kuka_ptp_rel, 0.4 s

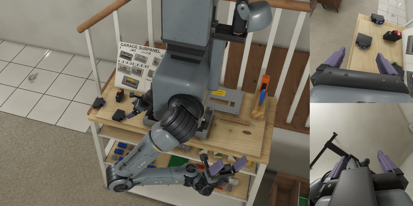R joints -43 23 -21 130 44 73 143, 240 -246 582, 38 0 92, 73 61 -30, 94. L joints -49 47 -66 94 -14 -47 88, -390 258 123, -66 2 -75, -4 100 6, 94. Torso joints 716. Base. Camera 248 -992 1625, -25 65 -72, 94 34 -3

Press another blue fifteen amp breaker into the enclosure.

R: PTP_REL {A1 0.00, A2 0.05, A3 -0.04, A4 0.08, A5 -0.03, A6 -0.05, A7 -0.09}
L: PTP_REL {A1 5.24, A2 -8.60, A3 -2.88, A4 -17.78, A5 -2.74, A6 6.23, A7 -5.91}
